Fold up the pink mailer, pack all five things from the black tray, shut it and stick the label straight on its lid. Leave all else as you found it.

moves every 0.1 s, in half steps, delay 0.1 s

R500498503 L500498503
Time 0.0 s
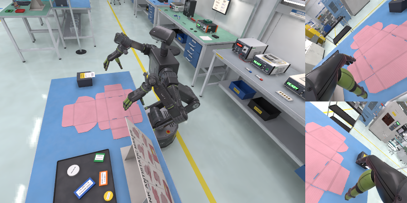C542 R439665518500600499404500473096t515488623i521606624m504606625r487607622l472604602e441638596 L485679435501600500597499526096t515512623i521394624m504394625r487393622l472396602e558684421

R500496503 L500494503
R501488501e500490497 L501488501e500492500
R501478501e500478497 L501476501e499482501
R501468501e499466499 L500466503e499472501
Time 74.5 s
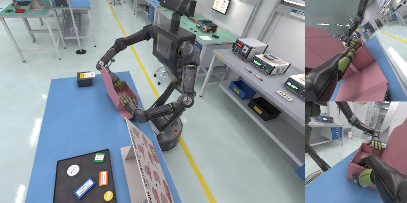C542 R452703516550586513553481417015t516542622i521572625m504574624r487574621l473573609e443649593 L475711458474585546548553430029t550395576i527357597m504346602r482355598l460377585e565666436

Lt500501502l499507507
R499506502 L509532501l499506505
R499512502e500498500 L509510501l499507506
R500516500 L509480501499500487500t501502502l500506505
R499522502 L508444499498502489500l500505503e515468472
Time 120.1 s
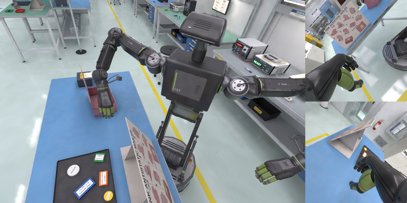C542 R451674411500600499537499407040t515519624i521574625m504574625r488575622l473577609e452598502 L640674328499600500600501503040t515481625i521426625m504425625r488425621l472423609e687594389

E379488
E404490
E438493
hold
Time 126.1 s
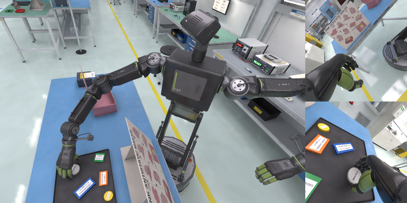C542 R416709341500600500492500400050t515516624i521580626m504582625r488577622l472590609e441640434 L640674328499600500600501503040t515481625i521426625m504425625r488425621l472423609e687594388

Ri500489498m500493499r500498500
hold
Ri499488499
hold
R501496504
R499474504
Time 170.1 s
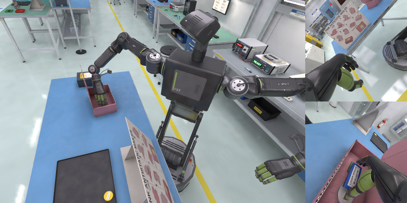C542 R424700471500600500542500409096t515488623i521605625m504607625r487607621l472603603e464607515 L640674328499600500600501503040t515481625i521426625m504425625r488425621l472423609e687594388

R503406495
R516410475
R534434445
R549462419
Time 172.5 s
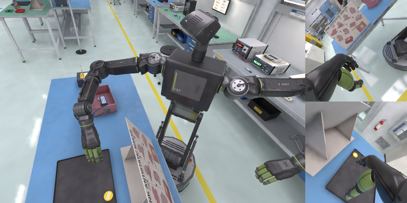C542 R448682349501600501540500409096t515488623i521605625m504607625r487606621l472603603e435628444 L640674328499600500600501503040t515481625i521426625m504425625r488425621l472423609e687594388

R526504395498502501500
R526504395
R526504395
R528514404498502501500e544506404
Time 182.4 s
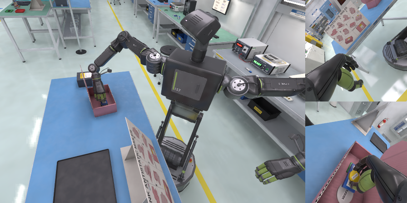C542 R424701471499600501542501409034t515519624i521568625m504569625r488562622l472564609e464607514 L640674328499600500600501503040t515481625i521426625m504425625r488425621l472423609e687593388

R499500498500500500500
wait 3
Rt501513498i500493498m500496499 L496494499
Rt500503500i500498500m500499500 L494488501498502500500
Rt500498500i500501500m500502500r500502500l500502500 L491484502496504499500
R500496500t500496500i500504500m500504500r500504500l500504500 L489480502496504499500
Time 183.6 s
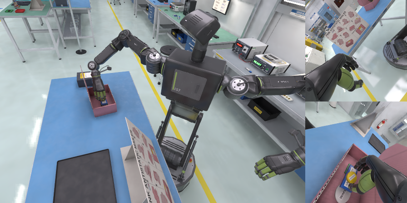C542 R424692471499600500542500409058t515509625i521582626m504582626r488577622l471581610e467603517 L636666330499600495600501498040t515481625i521426625m504425625r488425621l472423609e687591392

R518418476t500501500r500507500l501505499 L484468504496508501500
R535430459500498498500 L485466502494508501500
R549450444l500501500 L483468502494506499500
R557470434 L483468504496506499500
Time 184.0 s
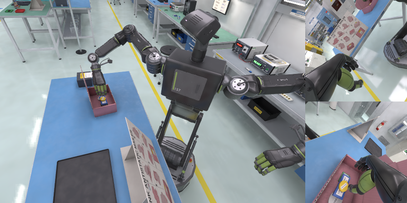C542 R431677463500600500543500410059t515510625i521583626m504584625r488584622l472586609e473596519 L633659331499600491600500492040t515481625i521426625m504425625r488425621l472423609e687590394

R560480430500498500500 L484470504496506501500
R561480428 L487472503496506501500
R560480430498498500500e499478494 L489478502496506499500
R559482434499498498500 L489482502
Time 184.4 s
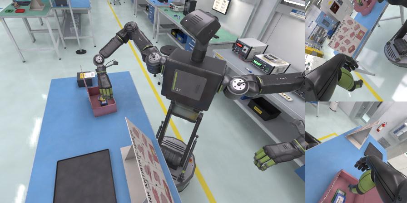C542 R445673448499600500544501410058t515510625i521583626m504584625r488584622l472586609e474591519 L630653332499599487599500487040t515481625i521426625m504425625r488425621l472423609e687589396

R548486446 L492486500498502500500
R532490461500498500500 L494488499498502501500
R515494479 L496492499
hold
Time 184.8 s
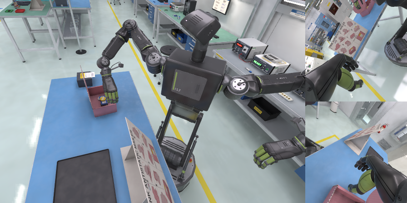C542 R452671440500600501545501411058t515510625i521583626m504584625r488584622l472586609e473589517 L629651332498599486599500486040t515481625i521426625m504425625r488425621l472423609e687589397

R500500498
hold
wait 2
R497500495 L499500496
R498500493 L499502494
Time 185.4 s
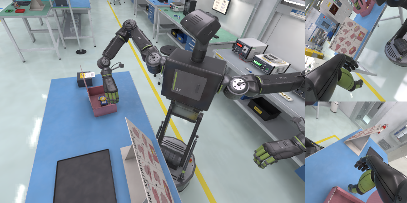C542 R453671440500600500545500411058t515510625i521583626m504584625r488584622l472586609e472589517 L629651332498599486599500486040t515481625i521426625m504425625r488425621l472423609e687589396

hold
hold
hold
B499499498
B494492490
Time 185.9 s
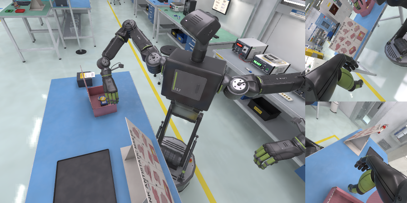C542 R452671439500600500545500411058t515510625i521583626m504584625r488584622l472586609e472589517 L629651331498599486599500486040t515481625i521426625m504425625r488425621l472423609e687589396

R498500500 L500498500 B486481476
B478470461
B471462450
B466456443
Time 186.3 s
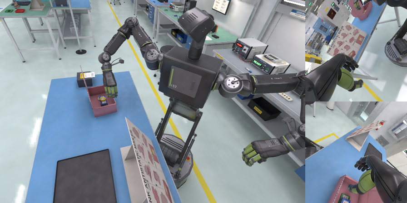C542 R447671464500600501535501406058t515510625i521583626m504584625r488584622l472586609e475589539 L611651338496599487597500476040t515481625i521426625m504425625r488425621l472423609e675589397

B463453439
B464455440
B467460446
R504496492500500500500 B473465454
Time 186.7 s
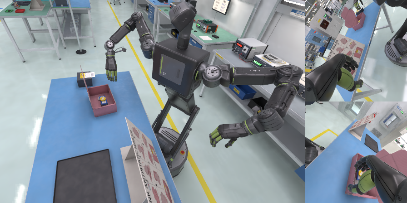C542 R443671509500600500518500402058t515510625i521583626m504584625r488584622l472586609e485589577 L583650356494599487591500459040t515481625i521426625m504425625r488425621l472423609e657589401

B480474466
B489486481
B496493491
B499490489
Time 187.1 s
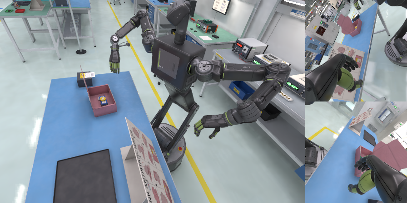C542 R445671526500600499511499401058t515510625i521583626m504584625r488584622l472586609e490589591 L573651363493599487588500452040t515481625i521426625m504425625r488425621l472423609e649590402

B498478479
B496465466
B493454457
B491448450
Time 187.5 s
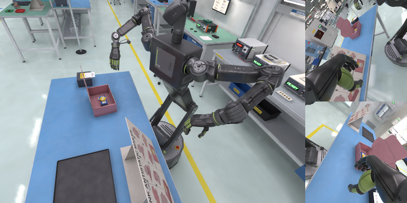C542 R441671545500600500502500400058t515510625i521583626m504584625r488584622l472586609e492590607 L554651371492599489583500444040t515481625i521426625m504425625r488425621l472423609e634589406

B490444447
B491445447
B492450451
B493456456
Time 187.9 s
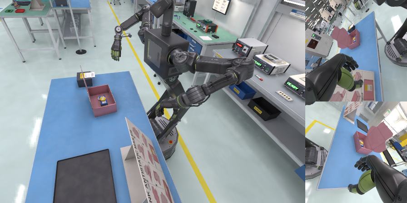C542 R440671584500600500486500401058t515510625i521583626m504584625r488584622l472586609e500589635 L523651394490599489573500432040t515481625i521426625m504425625r488425621l472423609e608589414

B494465466
B496476477
B499489489
hold
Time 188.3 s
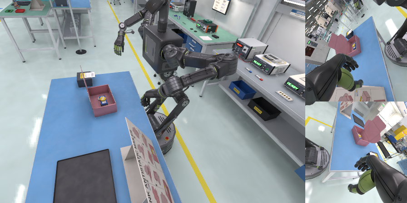C542 R441671601500600499478499402058t515510625i521583626m504584625r488584622l472586609e506589648 L510650406490599490568500427040t515481625i521426625m504425625r488425621l472423609e596590419

hold
hold
hold
hold
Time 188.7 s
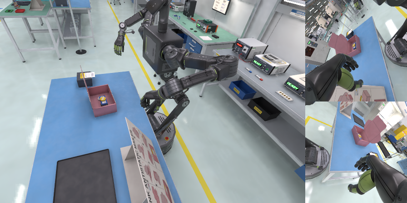C542 R442671599500600500479500402058t515510625i521583626m504584625r488584622l472586609e505589647 L511651404490599491568500427040t515481625i521426625m504425625r488425621l472423609e596589418

hold
hold
hold
hold
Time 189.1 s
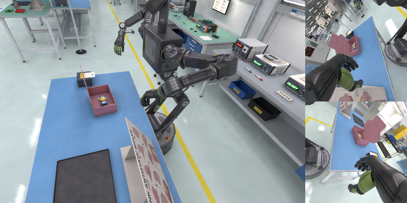C542 R441671600500600500479500402058t515510625i521583626m504584625r488584622l472586609e505589648 L511651405490599490568500427040t515481625i521426625m504425625r488425621l472423609e596589419

E505501
E526502
E557503
E590504
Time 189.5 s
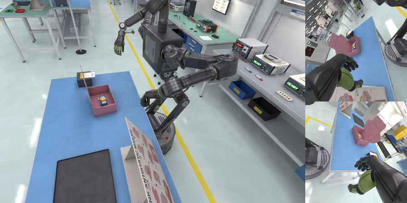C542 R441671600500600500479500402058t515510625i521583626m504584625r488584622l472586609e506589648 L511651405490599490568500427040t515481625i521426625m504425625r488425621l472423609e596589419

E614504
E621505
E609504
E581503
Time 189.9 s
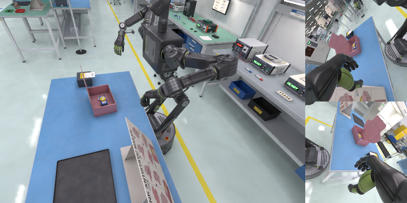C542 R441671600500600500479500402058t515510625i521583626m504584625r488584622l472586609e506589648 L511651405490599490568500427040t515481625i521426625m504425625r488425621l472423609e596589419

hold
hold
hold
hold
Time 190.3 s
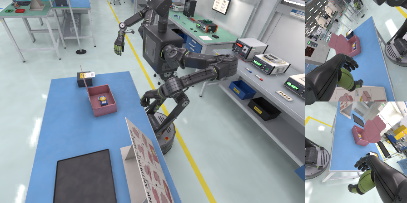C542 R441671600500600500479500402058t515510625i521583626m504584625r488584622l472586609e506589648 L511651405490599490568500427040t515481625i521426625m504425625r488425621l472423609e596589418

hold
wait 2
R484494478499490502500t500497500i500503500m500503500r500503500l501501500 L480498502499506502500t500509500i500490500m500491500r500491500l500490500
R468488454496480505500 L459498504499514504500t500512500i500488500m500488500r500488500l500489500
R455482431494472506500t500498500 L440500504500522506500m500490500
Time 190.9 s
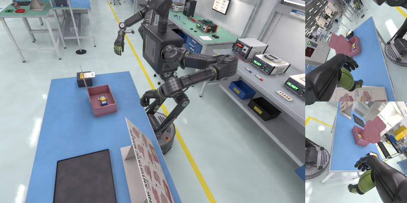C542 R440670597499600499484499401061t515509625i521585626m504585625r488585622l473587609e501591649 L508651405488599490566501425049t515485625i521421625m504421625r488421622l472417609e594592415

R445480420493466508500l500501500 L427502504500528506500
R442480417493464510500 L423500505500530508500l500499500
R445478416493464510500 L422498507500528508500l500499500
R444476417493464510500l500501500 L424498508498528508500
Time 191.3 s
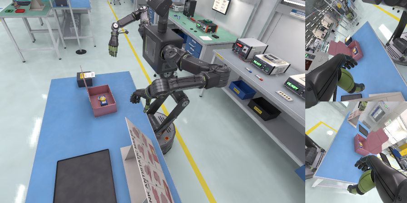C542 R428666579493600493509494401064t515508625i521586626m504586625r488587622l473588609e480600649 L493651406481598494549504413064t515493625i521414625m504414625r488413621l472412609e580603403

R444476417492464512500 L424500508498530508500
R446478418492464512500 L424498508500530508500
R446478418493464510500 L424498508500528508500
R445478416493466510500 L426500508500530508500
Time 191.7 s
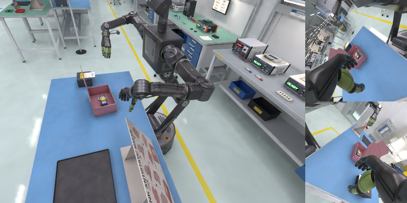C542 R416661561488598485536490407064t515507625i521586626m504586625r488587622l473589609e458612641 L476651408474597498528505404064t515493625i521414625m504414625r488413621l472411609e561617395

R446478418493466510500 L427498506499530510500
R448476419493464510500 L427498506499528510500
R448476419494464513500 L428498509498528508500
R448476419494464513500e422516408 L429498511498530508500
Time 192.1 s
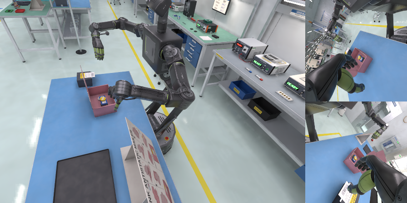C542 R403656542487596476561489421064t515507625i521586626m504586625r488587622l473589609e437621624 L459651410468595504505506400064t515493625i521414625m504414625r488413621l472411609e539626394

R447478421493466510500e428506402 L432498510499530510500
R454482425493466510500 L436500511499528510500
R466488435492464512500 L445502516498528508500e423496518
R478492443492464512500 L452502520497530510500
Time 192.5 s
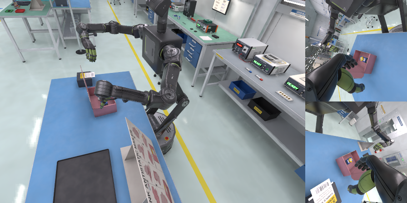C542 R392653524487594468580490441064t515507625i521586626m504586625r488587622l473589609e424622604 L443651412464592512483505402064t515493625i521414625m504414625r488413621l472411609e520627397

R486498450493464510500 L457504522497530510500
R491504455493466510500 L463508524500528508500
R494506458492466512500 L465508525500528508500
R498508460494464513500 L469506524498528508500
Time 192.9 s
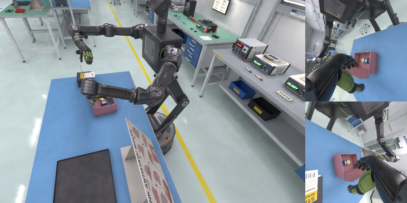C542 R389653513490591459594494465064t515507625i521586626m504586625r488587622l473589609e419622589 L434653417461590519461503408064t515493625i521414625m504414625r488413621l472411609e507627402

R499506462494466511500 L471506525498528508500
R501504469495472509500 L477504520498522508500
R503504478496480507500 L484504516498514506500
R504500489497490503500 L495500509499508502500
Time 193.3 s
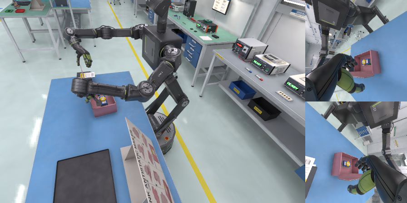C542 R389654505494588453599500488064t515507625i521586626m504586625r488587622l473589609e418622578 L427654421460588526444499417064t515493625i521414625m504414625r488413621l472411609e499626407

R503498499
hold
hold
hold
hold
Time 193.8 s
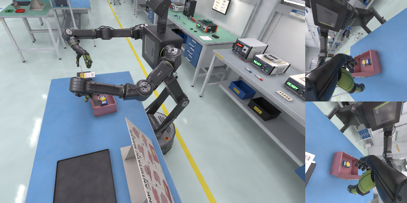C542 R389655504495588452600501491064t515507625i521586626m504586625r488587622l473589609e418622577 L427654422461588527442499418064t515493625i521414625m504414625r488413621l472411609e498625407

R505498504 L505496504
hold
hold
hold
R505514491t500503500i500497500m500496500r500497500l500497500 L495514509t500497500i500504500m500504500r500504500l500503500
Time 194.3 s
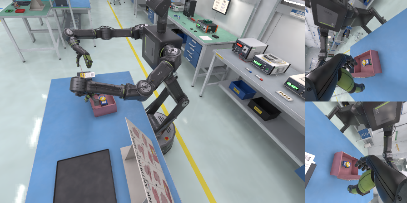C542 R389655504495588452600501491064t515507625i521586626m504586625r488587622l473589609e418622578 L427654422461588527442499418064t515493625i521414625m504414625r488413621l472411609e499626407

R503532482t500504500i500496500m500495500r500495500l500495500 L489532515t500496500i500506500m500505500r500505500l500506500
R503542476t500504500i500496500m500495500l500495500e498512472 L484542518t500496500m500505500r500505500
R501542475500500500500t500504500i500496500m500495500r500495500l500495500e500508473 L482544517t500496500i500505500m500505500r500505500l500505500
R505538477t500504500i500495500m500495500r500495500l500495500 L484540518500500500500t500496500i500505500m500505500r500505500l500505500
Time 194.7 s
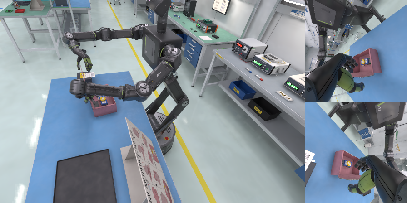C542 R389662500495588453600501491056t515511625i521582626m504581625r488582622l473583609e418625574 L424661425461588527442499418055t515489625i521419625m504419625r488418622l473417609e496629409

R503532482t500504500i500495500m500495500r500495500l500495500 L489532513t500496500i500505500m500505500r500505500l500505500
R503518490t500504500i500495500m500495500r500495500l500495500 L495518509t500496500i500505500m500505500r500505500l500505500
R503504499500500500500t500504500i500494500m500495500r500495500l500495500 L501504504t500496500i500505500m500505500r500505500l500505500
Rt500504500i500494500m500495500r500495500l500495500 Lt500496500i500504500m500505500r500505500l500505500
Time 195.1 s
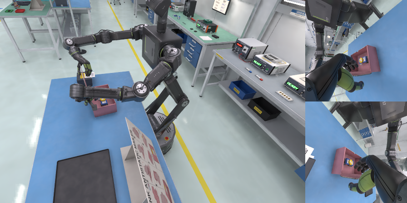C542 R389668496495588453600501491045t515516625i521576626m504575625r488576622l473577609e418627571 L421667427461588527442499418044t515485625i521426625m504425625r488424622l473423609e495631411

Rt500505500i500494500m500495500r500495500l500495500 L506498502t500495500i500504500m500505500r500505500l500505500
R506498502t500505500i500494500m500495500r500495500l500495500 Lt500495500i500504500m500505500r500505500l500505500
Rt500505500i500494500m500495500r500495500l500495500 L503498503t500495500i500504500m500505500r500505500l500505500
Rt500505500i500494500m500495500r500495500l500495500 L503496503t500495500i500504500m500505500r500505500l500505500
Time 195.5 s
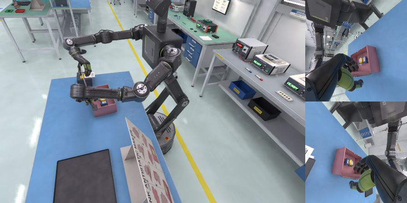C542 R390668496495588453600501491032t515521625i521569626m504569625r488570622l473571609e418627572 L422668427461588527442499418033t515479625i521431625m504431625r488431622l473429609e495631411

R503496503t500505500i500494500m500495500r500495500l500495500 Lt500495500i500504500m500505500r500505500l500505500
Rt500505500i500494500m500495500r500495500l500495500 L505498504t500495500i500504500m500505500r500505500l500505500
Rt500506500i500494500m500495500r500495500l500495500 L505498504t500494500i500504500m500505500r500505500l500505500
R506498502t500506500i500494500m500494500r500494500l500495500 Lt499494500i500504500m500505500r500505500l500505500
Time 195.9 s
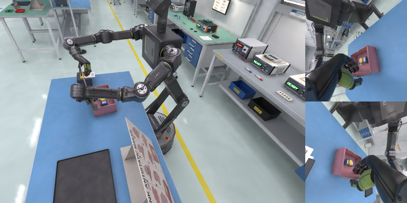C542 R390668497495588453600501491020t515527625i521561626m504563626r488563622l473564609e418627572 L422667428461588527442499418022t516474625i521436625m504437625r488437622l473436609e496631411

Rt500506500i500493500m500494500r500494500l500495500 L504498501t499494500i500504500m500505500r500505500l500503500
R508498502t500501500i500493500m500494500r500494500l500495500 L505498504t500499500i500505500m500505500r500505500l500499500
R510498503i500494499m500494499r500494500l501500500 L508498507i500505500m500505500r500501500
R511498504m500494499r500500499l500501500 L508498507t500501499i500505500m500505500
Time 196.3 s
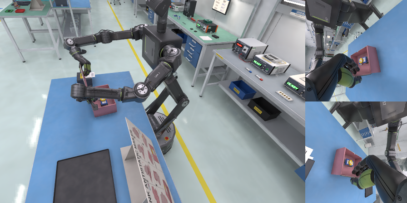C542 R391668497495588453600501491010t515530625i521554626m504556626r488557622l472559609e418627573 L423667428461588527442499418013t515470625i521441625m504444626r488442622l473438609e497632410

R511498504t501510497i500496498m500499499r500498499l500499500 L508498507i500505500m500505500
R510500503t502521494i499492497m500498499r500496498l500499500 L508498507i500505500
R508498502t503530489i499488495m501496498r500497499l500498499 L506498506i500505500
R506498502t502527489i499489495m501494496r501495498l501497499 L505496504t501488497i500504498m500502498r500502499l500501500
